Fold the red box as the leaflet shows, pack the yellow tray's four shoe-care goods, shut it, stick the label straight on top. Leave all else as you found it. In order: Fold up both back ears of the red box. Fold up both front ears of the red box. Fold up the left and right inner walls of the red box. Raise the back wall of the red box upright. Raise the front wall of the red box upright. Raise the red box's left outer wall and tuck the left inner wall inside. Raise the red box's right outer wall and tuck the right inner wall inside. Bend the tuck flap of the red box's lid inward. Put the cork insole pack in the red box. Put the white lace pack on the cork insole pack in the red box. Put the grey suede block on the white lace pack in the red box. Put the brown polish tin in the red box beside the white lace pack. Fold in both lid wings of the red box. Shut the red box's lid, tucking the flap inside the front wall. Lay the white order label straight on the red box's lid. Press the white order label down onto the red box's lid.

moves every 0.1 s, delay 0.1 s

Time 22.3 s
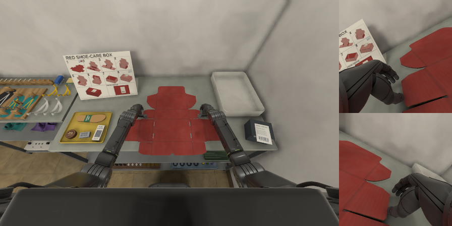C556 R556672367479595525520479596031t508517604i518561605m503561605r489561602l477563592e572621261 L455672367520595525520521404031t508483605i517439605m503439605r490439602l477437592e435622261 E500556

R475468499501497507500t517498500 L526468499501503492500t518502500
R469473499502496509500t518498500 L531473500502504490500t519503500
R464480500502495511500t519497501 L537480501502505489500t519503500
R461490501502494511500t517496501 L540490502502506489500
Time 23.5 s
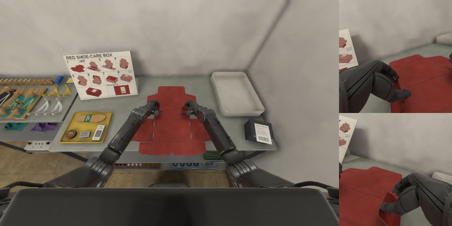C556 R527664367453585524511479597032t522515605i518561605m503561605r489561602l477563592e567621264 L484664368547585524512521403034t525485605i518437606m503439605r490439602l477437592e437621266 E500556

R495519499499505491500t494501500 L503519499499495508500t492494499i500504500m500501500
R505504498499503495500t494501500 L493505498t495490498i500505499m500503499
R521484499500500500500t495501499e523498499 L478485498500500500500t496491498i500504499
R539473500e543495498 L461474499t497496499i500501500m500502500
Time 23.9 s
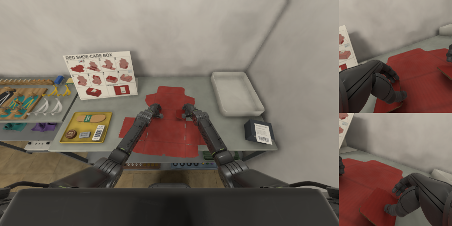C556 R526671367461589525514480597031t514517605i518561605m503561605r489561602l477563592e559622263 L486671367539588525515521403029t516481605i518441605m503439605r490439602l477437592e445622265 E500556

R554473500500500499500t499501500e548492497 L446474499500500501500i500499500e457496494
R559482491499504495500t501500500e540495487 L440482490499497506500t498502500i500498500
R558491476499507490500 L441491475498494510500m500499500
R550497458499508489500 L450496458498493511500t498503501
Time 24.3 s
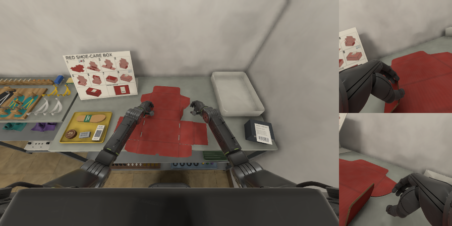C556 R541664367461589525515479597030t511518604i518561605m503561605r489561602l477563592e573621261 L471664367538589525515521403023t514477604i518442605m503441605r490439602l477437592e433621262 E500556

R539499444500506489500 L461499443499493510500
R527500434501504492500 L473501434501495508500i500499500
R517501430501503494500 L482502429502497506500t499502500
R511503428502502495500 L488505427502498505500
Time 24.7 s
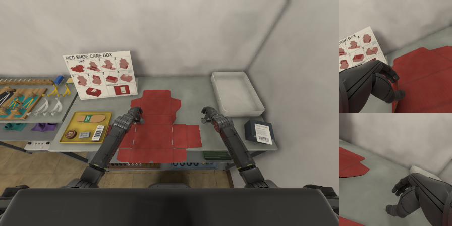C556 R555663352474593527520478596030t512518604i518561605m503561605r489561602l477563592e579623244 L456662352526593527520522405027t514479604i518440605m503439605r490439602l477437592e426623246 E500556

R508504428502501496500 L491507427
R506509428502501497500 L494511428502499503500t499502500i499500500
R504516429503500498500 L496517429502499502500
R502517441 L498518441502500502500
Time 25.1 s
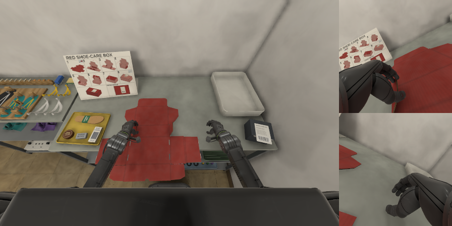C556 R559664329479593529520475595030t512518604i518561605m503561605r489561602l477563592e581621221 L453664329521593530520526405030t514481604i518439605m503438605r490439602l477437592e424622223 E500556

R501513462502500499500 L499514462
Li498500500
Lm501503500
hold
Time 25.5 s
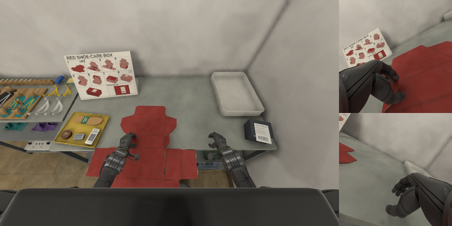C556 R560668315480593532520472594030t512518604i518561605m503561605r489561602l477563592e578617208 L452668315520593532520528406032t513482604i518439605m503438605r490439602l477437592e427619209 E500556

hold
hold
Lt500499500i498500501
R498500501
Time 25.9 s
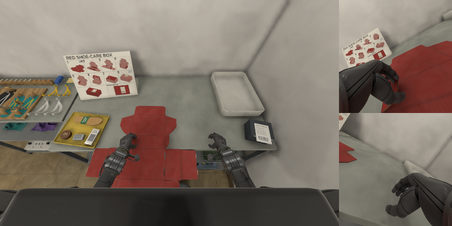C556 R560669314480593532520472594030t512518604i518561605m503561605r489561602l477563592e578617207 L452668314520593532520528406031t512483604i518439605m503439605r490439602l477437592e427619208 E500556

Lm500503500
hold
hold
Li499500499
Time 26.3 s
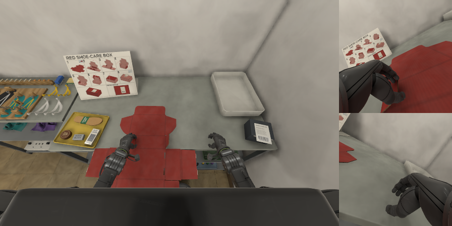C556 R559669315480593532520472594030t512518604i518561605m503561605r489561602l477563592e577618207 L452668314520593532519528406030t513482604i517440606m503440606r490439602l477437592e427619208 E500556

hold
hold
R495481500500496498500 Lm500501499
R489465499501492496500 Li501500500
R482461499502486494500 Lm500500499
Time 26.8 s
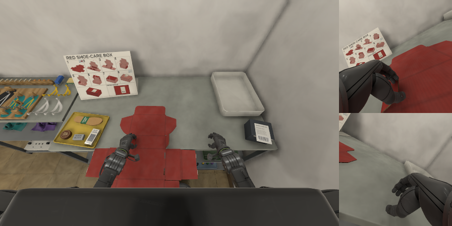C556 R559668315480593532519472594030t512518604i518561605m503561605r489561602l477563592e578617207 L452669314520593532520528406030t513483605i516440605m503441605r490439602l477437592e427619208 E500556

R476469498503482492500 Lt499499500m500498500
R472479498503479491500
R470484498503477490500
R470487498503477490500
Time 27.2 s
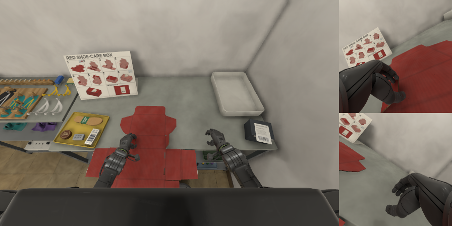C556 R552657314482594531500469595030t512518604i518561605m503561605r489561602l477563592e586615209 L452669314520593531520528406030t513482605i517439605m503440605r490439602l477437592e427619208 E500556

R470488497503477490500 Li501500500
R470489497503477490500 Lt498499500
R470489497503477490500
R471490498504476490500 Lt498498500
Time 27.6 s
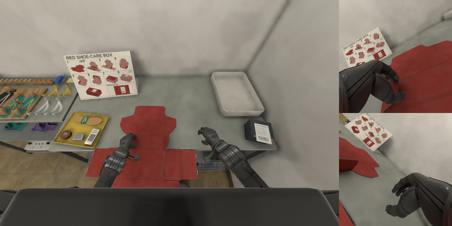C556 R544653314485594530475467591030t512518604i518561605m503561605r489561602l477563592e594613216 L452669314520593531520528406030t513482605i518439605m503439605r490439602l477437592e427619208 E500556

R471490499504476491500
R471492500504476491500
R471493500504477491500 Lt499498499
R471495501504477491500
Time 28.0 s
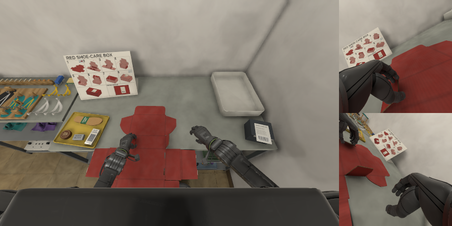C556 R533650313489595530446468578030t512518604i518561605m503561605r489561602l477563592e601611227 L452669314520593531520528406030t513482605i518439605m503439605r490439602l477437592e427619208 E500556

R471496502505477492500 Li499500500
R471498503505476493500
R471499504505476493500
R472500505505476493500 Li500501500
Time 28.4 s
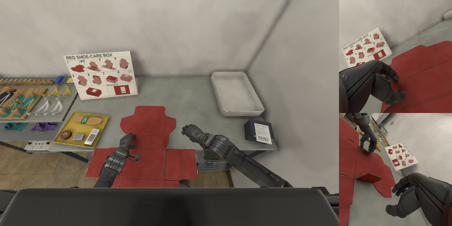C556 R524648314490594533425471560030t512518604i518561605m503561605r489561602l477563592e603610239 L452669314520593532520528406030t513482604i518439605m503439605r490439602l477437592e427619208 E500556

R472502506505476494500
R472503506506476494500 Lt498499500
R472505507506476495500
R472508507506476495500
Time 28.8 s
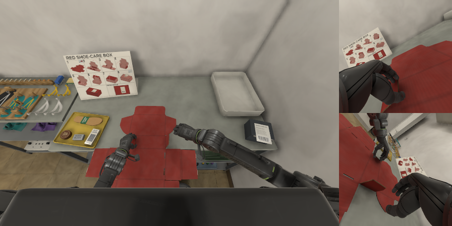C556 R515649315488593535410475535030t512518604i518561605m503561605r489561602l477563592e603608252 L452669314520593532520528406030t513482604i518439605m503439605r490439602l477437592e427619208 E500556

R471514507506477495500
R474528505505480497500
R478539504504485499500
R486534502503491501500
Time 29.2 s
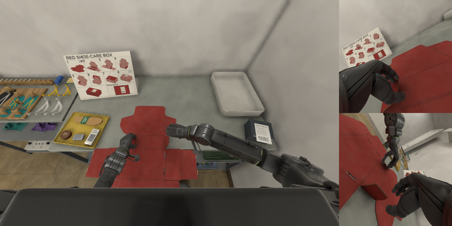C556 R505653318484591538403479509030t512518604i518561605m503561605r489561602l477563592e599606265 L452669314519593531520528406030t512482604i518439605m503439605r490439602l477437592e427619208 E500556

R492520500 Lt499498500
hold
R499501498500499500500
hold
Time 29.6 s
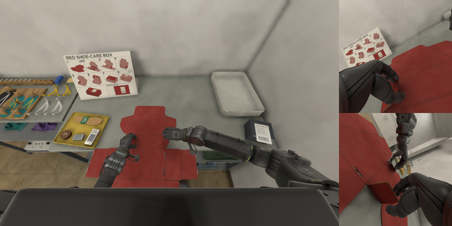C556 R502662319480590539402478501030t512518604i518561605m503561605r489561602l477563592e595607268 L452669314520593531520528406030t513482605i518439605m503439605r490439602l477437592e427619208 E500556

hold
hold
R498502500t500505500i500495500m500495500r500495500l500495500
R497505500 Lt499498499
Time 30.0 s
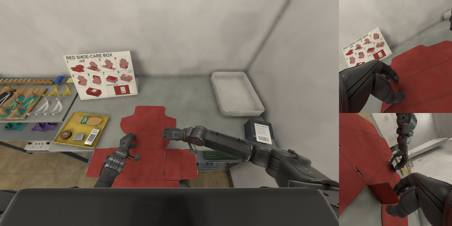C556 R502662318480590538402478500030t512518604i518561605m503561605r489561602l477563592e595607269 L452669314520593531520528406030t513482605i518439605m503439605r490439602l477437592e427619208 E500556

R497508501i500494500m500494500r500495500l500495500
R497508500t500504500i500494500m500494500r500495500l500495500 Li499501500
R498506500t500504500i500494500m500494500r500495500l500495500
Ri500494500m500494500r500495500l500495500
